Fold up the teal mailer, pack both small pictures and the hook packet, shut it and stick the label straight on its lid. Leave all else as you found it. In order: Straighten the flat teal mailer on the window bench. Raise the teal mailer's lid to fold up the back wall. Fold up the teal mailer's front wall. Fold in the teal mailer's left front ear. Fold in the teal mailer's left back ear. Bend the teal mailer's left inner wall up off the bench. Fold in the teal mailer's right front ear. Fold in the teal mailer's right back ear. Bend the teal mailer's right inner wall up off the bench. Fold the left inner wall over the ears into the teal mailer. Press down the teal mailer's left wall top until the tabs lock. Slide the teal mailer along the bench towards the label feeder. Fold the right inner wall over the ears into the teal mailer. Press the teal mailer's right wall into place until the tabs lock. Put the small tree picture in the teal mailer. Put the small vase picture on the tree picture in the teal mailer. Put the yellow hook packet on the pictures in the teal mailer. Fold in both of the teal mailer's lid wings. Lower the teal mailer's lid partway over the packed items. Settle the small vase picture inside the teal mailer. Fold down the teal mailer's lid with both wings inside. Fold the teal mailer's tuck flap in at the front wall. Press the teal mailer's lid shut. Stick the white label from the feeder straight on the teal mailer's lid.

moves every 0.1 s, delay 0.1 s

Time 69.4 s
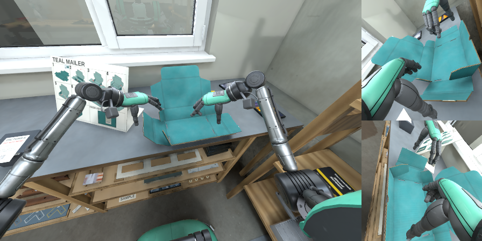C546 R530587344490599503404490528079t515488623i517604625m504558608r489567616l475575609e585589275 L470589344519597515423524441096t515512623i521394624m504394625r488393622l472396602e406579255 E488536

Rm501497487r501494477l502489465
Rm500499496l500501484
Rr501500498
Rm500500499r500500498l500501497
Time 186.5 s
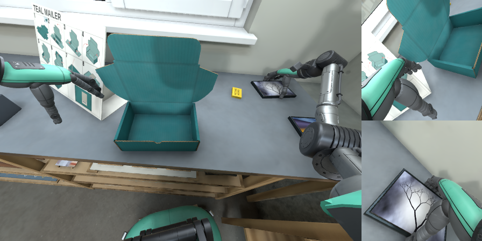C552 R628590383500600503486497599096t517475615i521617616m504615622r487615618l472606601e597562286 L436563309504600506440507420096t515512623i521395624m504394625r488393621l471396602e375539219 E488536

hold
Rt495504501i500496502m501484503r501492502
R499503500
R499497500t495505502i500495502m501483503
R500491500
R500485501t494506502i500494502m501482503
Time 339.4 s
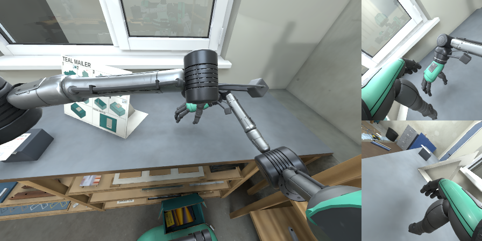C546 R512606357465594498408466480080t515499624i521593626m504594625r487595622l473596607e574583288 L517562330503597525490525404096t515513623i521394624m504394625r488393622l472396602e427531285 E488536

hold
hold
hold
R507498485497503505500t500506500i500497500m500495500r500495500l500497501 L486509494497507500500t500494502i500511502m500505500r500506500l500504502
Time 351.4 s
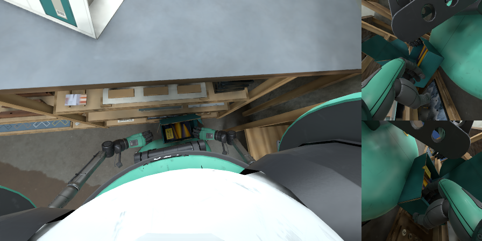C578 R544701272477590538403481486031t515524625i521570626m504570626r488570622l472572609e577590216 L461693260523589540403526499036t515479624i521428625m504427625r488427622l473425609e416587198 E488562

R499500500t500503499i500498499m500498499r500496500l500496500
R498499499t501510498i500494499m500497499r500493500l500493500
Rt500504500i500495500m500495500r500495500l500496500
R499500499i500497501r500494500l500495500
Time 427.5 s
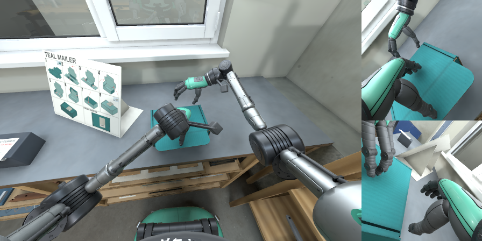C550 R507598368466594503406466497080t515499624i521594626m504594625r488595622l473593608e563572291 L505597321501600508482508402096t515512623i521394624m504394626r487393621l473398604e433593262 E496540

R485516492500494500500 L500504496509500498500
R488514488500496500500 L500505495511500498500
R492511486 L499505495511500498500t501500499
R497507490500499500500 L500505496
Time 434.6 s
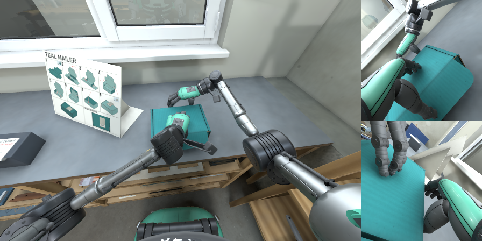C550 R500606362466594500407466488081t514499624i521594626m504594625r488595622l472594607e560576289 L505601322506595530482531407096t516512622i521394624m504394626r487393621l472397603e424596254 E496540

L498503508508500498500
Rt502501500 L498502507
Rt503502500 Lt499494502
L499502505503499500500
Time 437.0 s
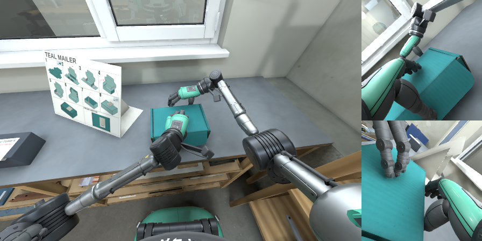C550 R500606363465594500407466487070t514506625i521591626m504592625r488595622l472594607e560575290 L505601324508592539483540410096t515514622i521394624m504394626r487393621l472397603e422596251 E496540

Rt501497500
Rt502496500i500502500m500502500
Lt497494501
Rt502498500
hold
hold
Rt502499500
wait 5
Rt502499500 L499499507501501500500
L499495511500501500500
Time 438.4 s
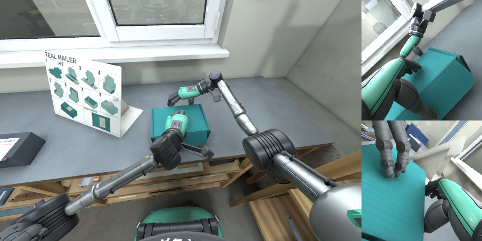C550 R500606363466594500407466488078t513501624i520593626m504594625r488595622l472594607e560576290 L505601324508592539483540410096t515514622i521394624m504394626r487393621l472397603e422596251 E496540

Ri501501499 L498492513500501501500
L498490512500500501500
L498489510e500495511
Ri501502500 L498489509501500500500
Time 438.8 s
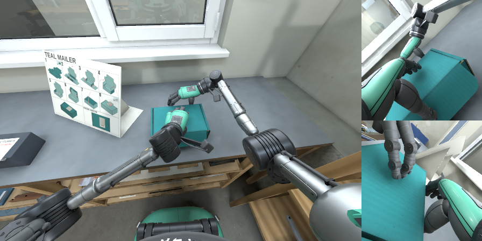C550 R501606363466594500407466488078t513500624i520592625m504594625r488595622l472594607e560575289 L504599327508593537482537409096t516514621i521394624m504394626r487393621l472397603e423595254 E496540

L497488509501500500500
L497488509t496493501
L498488509
L498489508t495494501
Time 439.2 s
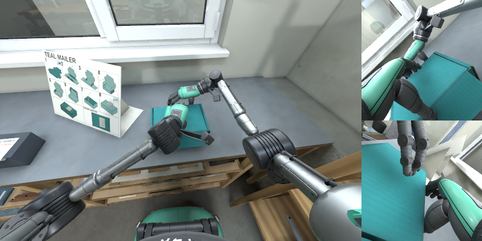C550 R500606363466594500407466488078t513500624i520592626m504594625r488595622l472594607e560575289 L504594329508593536482537409096t516514622i521394624m504394626r487393621l472397603e424593258 E496540

L498490507t496495501
L499490506t498497501
Rt501499500i501501500 L500493503t501499501
L500497501t502499500
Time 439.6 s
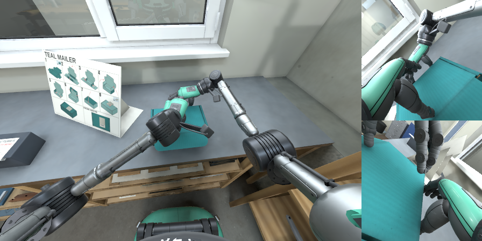C550 R500606362466594500407466488079t515500624i520593625m504594625r488595622l472594607e560576289 L503590332507593537482538409096t511508623i521394624m504394626r487393621l472397603e425592260 E496540

Ri501502500 Lt503501500
Lt503503500
Lt502504500
Lt502504500
Ri501500500
Lt502503499
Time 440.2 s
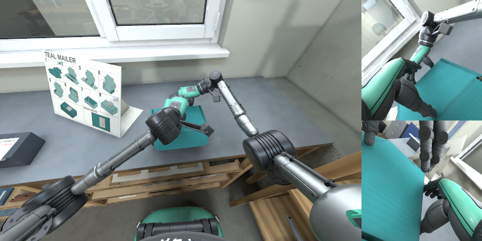C550 R500606362466594500407466488080t515499624i521595626m504594625r488595622l472594607e560576289 L503589332507593537482538409096t515511623i521394624m504394626r487393621l472397603e425592260 E496540

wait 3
Lt500499500
Ri501500499
Lt500498500
Lt500497500
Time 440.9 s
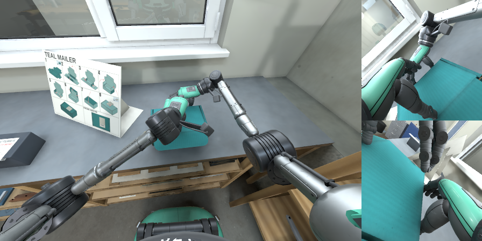C550 R500606362466594500407466488080t515499624i521594625m504594625r488595622l472594607e560576289 L503589332507593537482538409096t516513622i521394624m504394626r487393621l472397603e425592260 E496540

hold
Lt500496501
hold
Ri500501501 Lt500497501
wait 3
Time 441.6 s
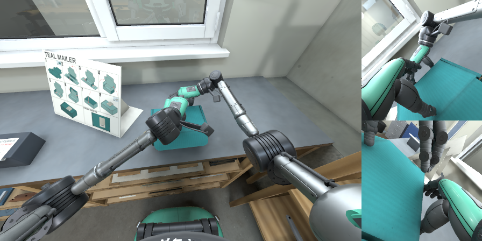C550 R500606362466594500407466488080t515499624i521594625m504594625r488595622l472594607e560576289 L503589332507593537482538409096t516507623i521394624m504394626r487393621l472397603e425592260 E496540

hold
hold
Ri500499500
hold
hold
hold
hold
hold
hold
Ri501499500
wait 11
L499490500498501500500
Ri500500499 L499480500495502501500
L500474498492502502500t500503500
Ri500501500 L502477494490501502500t500505500
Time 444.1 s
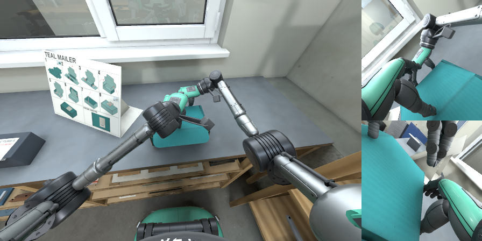C550 R500606362466594500407466488080t515499624i521594625m504594625r488595622l472594607e560576289 L503585332507594533480534408096t516507623i521394624m504394626r487393621l472397603e426591263 E496540

L503483488489501502500
L504492484489501502500t500502500
L503504484491500502500
L502515487493500502500
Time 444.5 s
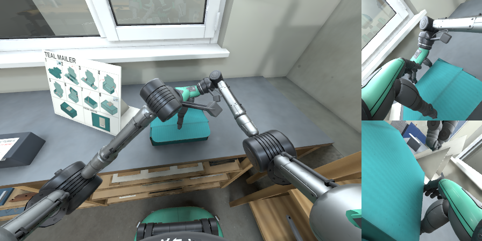C550 R500606362466594500407466488080t515499624i521595625m504594625r488595622l472594607e560576289 L504579327505598518478519404096t516512623i521394624m504394626r487393621l472397603e432588269 E496540

L501521490
Ri500499500 L501522493e491505490
L500522495
L500523496
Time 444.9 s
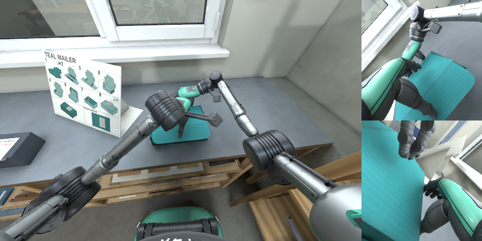C550 R500606362466594500407466488080t515499624i521594625m504594625r488595622l472594607e560576289 L505588323503599514478514404096t515512623i521394624m504394626r487393621l472397603e432590266 E496540

L500523496
Ri501500501 L501522497t499501500
L500518498504500499500
L499513498507500499500
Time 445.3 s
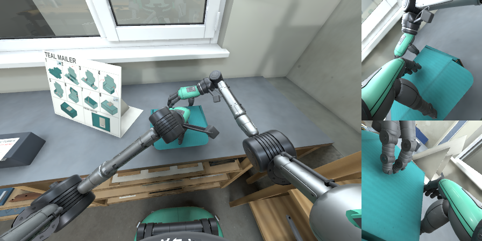C550 R500606362466594500407466488080t515499624i521595626m504594625r488595622l472594607e560576289 L505597322503599514478515404096t515512623i521394624m504394626r487393621l472397603e429593261 E496540

L499510497510500498500
L499509499510500498500
L499508500511500498500
L498507502511500497500
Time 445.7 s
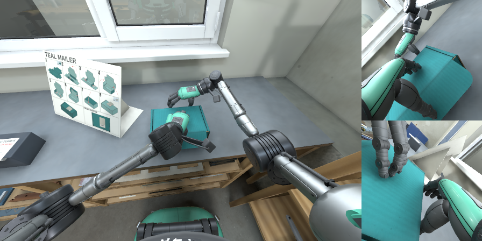C550 R500606362466594500407466488080t515499624i521595626m504594625r488595622l472594607e560576289 L505601322506596527479527406096t515513623i521394624m504394626r487393621l472397603e424594256 E496540

Ri500498499 L498507502512500497500
L498507502512500498500
L498508500512500498500t500498501
Ri501500500 L497509499512500497500t500496501
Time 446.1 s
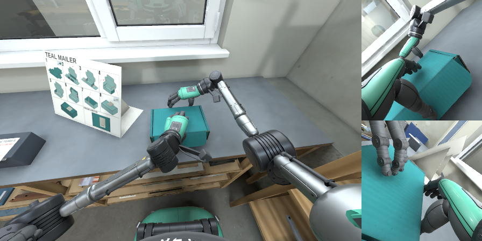C550 R500606363466594500407466488080t515499624i521593625m504594625r488595622l472594607e560576289 L504601323509591541480542412096t515516622i521394624m504394626r487393621l472397603e419595251 E496540

L497509500513500497500e486500485
L498509500513500498500t499492503
Ri501500500 L498509501509500499500
Rt500501500 Lt499490504
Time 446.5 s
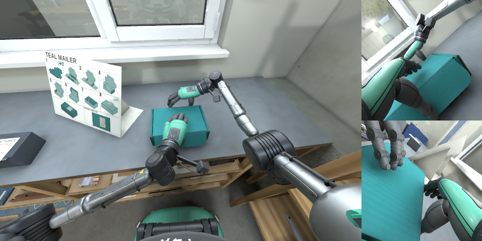C550 R500606363466594500407466488080t515499624i521594625m504594625r488595622l472594607e560576290 L504602322513583554482555419096t516517621i521394624m504394626r487393621l472397603e415595246 E496540

Lt499490503
Lt499491503
Ri500501501 Lt499490503
Rt500499500
Lt499490503
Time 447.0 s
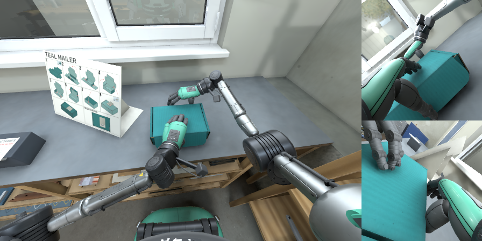C550 R500606363466594500407466488079t515500624i521595625m504594625r488595622l472594607e560576290 L504603321513583554482556419096t515514622i521394624m504394626r487393621l472397603e415595244 E496540

L499506505
Ri500499500 L499507504501500500500t499490503
L499508504
L499508504501499501500
hold
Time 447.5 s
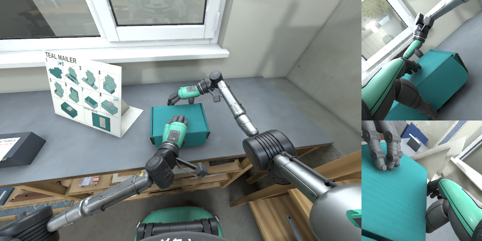C550 R500606363466594500407466488080t515499624i521595626m504594625r488595622l472594607e560576290 L504603321513584553481555418096t515512623i521394624m504393625r487393621l472397603e415595244 E496540

hold
hold
Ri501499499 L499507502m501502500
L499507500503500499500
L500507498504500499500t500494501
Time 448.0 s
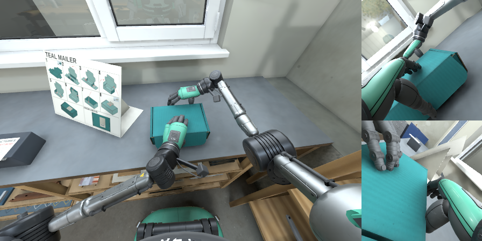C550 R500606363466594500407466488080t515499624i521594626m504594625r488595622l472594607e560576290 L504603320512584553482554418096t514510624i521394624m504392625r487393621l472397603e415596244 E496540

L500505497
L500504496t501497500m500503500
Rt501501500 L500501496t500497501
L500499497t500498501m500504501
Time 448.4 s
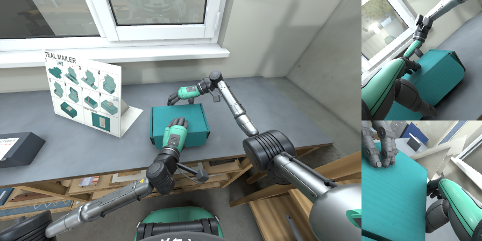C550 R500606362466594500407466488080t515499624i521593625m504594625r488595622l472594607e560576289 L504604318513582555482557420096t515509624i521393624m504392625r487393621l472397603e414596241 E496540

Ri501501501 L500499499t499499501
hold
Lt499499500
Rt500499500i501501500 L500500501501500500500
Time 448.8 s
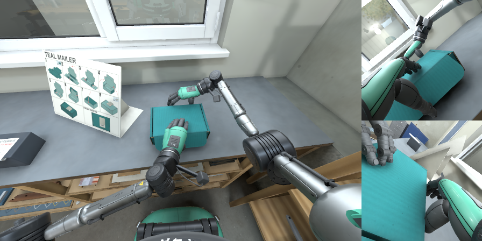C550 R500606362466594500407466488079t515500624i521594626m504594625r488595622l472594607e560576289 L504604317513582556482557420096t516510624i521394624m504394625r487393621l472397603e414596241 E496540

L499497502504500499500
L498495504508500498500m499501500
L498493506509500498500t499497501m500499500
L498492508507501499500m500498500
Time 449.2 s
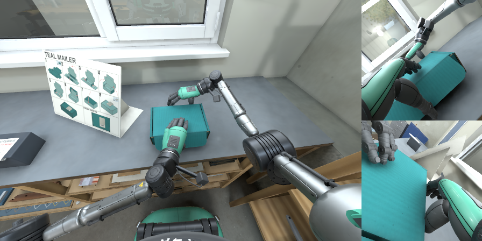C550 R500606362466594500407466488080t515499624i521595626m504594625r488595622l472594607e560576289 L504603318514579560483561423096t516514622i521394624m504396626r487393621l472397603e414596240 E496540

L498492510t497494502
Rt501500500i501500500 L498491511502500500500
L498491511t497492502
L499490510499500500500t497492502e501497512
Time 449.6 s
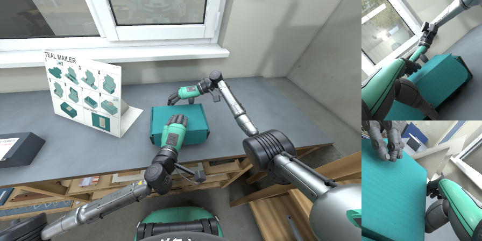C550 R500606363466594500407466489080t515499624i521595626m504594625r488595622l472594607e560576289 L503601321515575564483566427096t516516622i521394624m504394626r487393621l472397603e413596241 E496540

L499490510497500501500t496493502
L499489510495500501500t500495502
L499488509493500502500t499495501
L500488509491500502500t496494501
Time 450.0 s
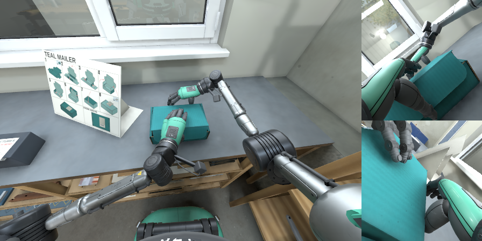C550 R500606362466594500407466489080t515499624i521594626m504594625r488595622l472594607e560576289 L503597324514578561483562424096t516514622i521394624m504394626r487393621l472397603e414595245 E496540

L501489509491500502500t495493501
L501491509490500502500
L500492508490500503500
Ri502500499 L500492508490500503500t497496501
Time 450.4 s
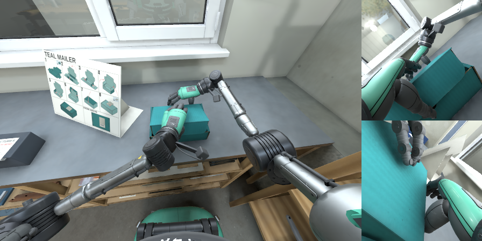C550 R500606362466594500407466489080t515499624i521594626m504594625r488595622l472594607e560576289 L503594327512586550481551416096t514511623i521394624m504394626r487393621l472397603e417594252 E496540

L500492508492500502500t498497501
L500493507494500501500
L500494506495500501500
Ri502502500 L500494506496500501500t499495501
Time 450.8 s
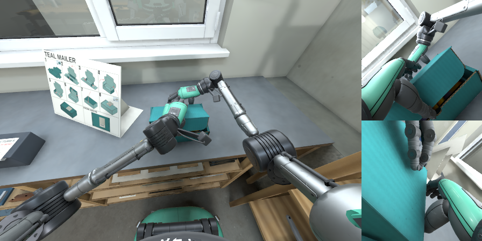C550 R500606362466594500407466489079t515499624i521593625m504594625r488595622l472594607e560576289 L503592330509592539480540411096t513513622i521394624m504394626r487393621l472397603e421592258 E496540

hold
Lt500494502
hold
Ri501501500 Lt501494502
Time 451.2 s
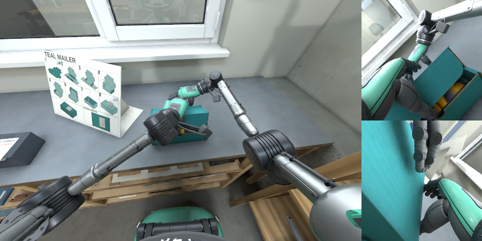C550 R500606362466594500407466488080t516499624i522594625m504594625r488595622l472594607e560576289 L503591331508593535480536409096t514512623i521394624m504394626r487393621l472397603e423591260 E496540

Lt501494501
Ri500501501 L500499501
hold
hold
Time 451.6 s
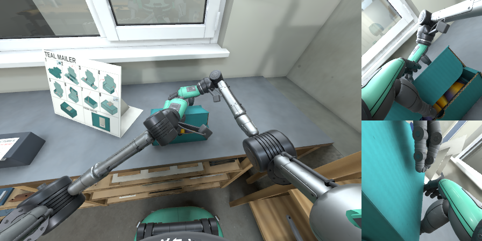C550 R500606362466594500407466489080t515499624i522595625m504594625r488595622l472594607e560576289 L503590331508593535480536409096t515510623i521394624m504394626r487393621l472397603e423591260 E496540

Rt499500500
Ri501499500
Lt500499500
Ri501498500
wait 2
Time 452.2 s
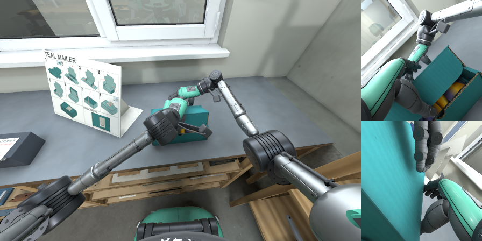C550 R500606362466594500407466488080t514499624i521595626m504594625r488595622l472594607e560576289 L503590331508593536480536409096t515510623i521394624m504394626r487393621l472397603e423591260 E496540

Ri501499500 Lt500498500
hold
Rt501500500
hold
Ri501499500 Lt500498501
hold
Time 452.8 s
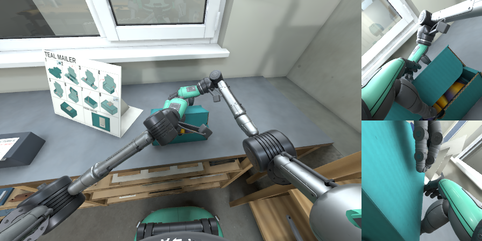C550 R500606362466594500407466488080t515499624i521594625m504594625r488595622l472594607e560576289 L503590331508593536480537409096t515510623i521394624m504394626r487393621l472397603e423591260 E496540

Lt500497501
Rt500501500
Lt500497500
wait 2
Lt500497501
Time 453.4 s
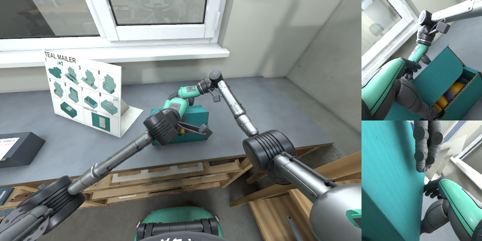C550 R500606362466594500407466488079t515500624i521594625m504594625r488595622l472594607e560576289 L503590331508593536480537409096t516510622i521394624m504394626r487393621l472397603e423591260 E496540

Rt501499500
hold
hold
Lt499497501
Ri501500500
hold
hold
Lt499497500
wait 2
Rt500500501
hold
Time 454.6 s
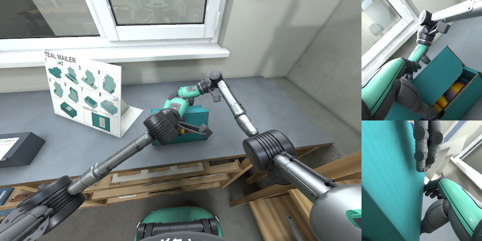C550 R500606362466594500407466488080t515499624i521594625m504594625r488595622l472594607e560576289 L503590331508593536480537409096t516509623i521394624m504394626r487393621l472397603e423591260 E496540

hold
hold
Rt500501499
hold
Ri501499501
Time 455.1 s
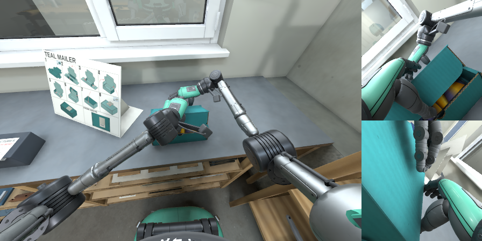C550 R500606362466594500407466488080t515499625i521595625m504594625r488595622l472594607e560576289 L503590331508593536480537409096t516510622i521394624m504394626r487393621l472397603e423591260 E496540

hold
Rt500499500
hold
hold
Ri501498500
hold
hold
Rt501500500
hold
Ri501499500
hold
hold
Ri501499500
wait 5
Ri501500500 L500501499500501500500t499494502i500504501m500505499r500505500l500502501
L500502499t499492503i500506502m500506500r500506500l500503502
L500502498500501500500i500504501
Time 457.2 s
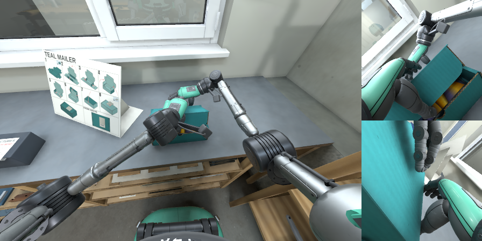C550 R500606362466594500407466488080t515499624i521594625m504594625r488595622l472594607e560576289 L503590331508593535479536409096t515509623i521397625m504397625r487396621l472399604e423591260 E496540

L499502498502502500500t499494502i500504500r500502500l500502501
L499501497504502499500t500495501i500501500r500505500l500503502
L499501496506501499500t500488501i500503501m500502500
L499500496508501498500t500476501i500509502m500506500
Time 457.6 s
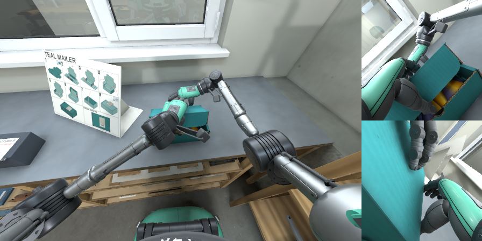C550 R500606362466594500407466488080t515499624i521594625m504594625r488595622l472594607e560576289 L503591330510592538478540411089t516504625i521400626m504400626r487402621l472402606e421592258 E496540

L499500496508502498500t500473500i500512502m500507500
L499500495509502498500t501467497i500518502m500508500e487499489
L499501494509501498500t501475497i500521502m500506500
L498501494509501497500t502474493i499529499m500515499r500503500l500501500
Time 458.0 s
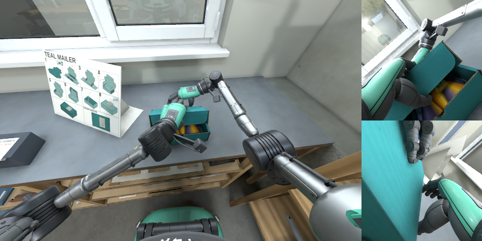C550 R500606362466594500407466488080t515499624i522594625m504594625r488595622l472594607e560576289 L503591329513586549478551417059t515480625i521404627m504407625r487403621l473405607e417592254 E496540

Ri499500500 L499502494508502497500t502484495i499525498m500515499r500509500l500506502
L500503497502502500500t501495498i499518498m500510499r500514500l500510502
L501505500494501502500t500504500i500509498m500502500r500513500l499509501
L501506503489501503500t500507501i500505499m500498500
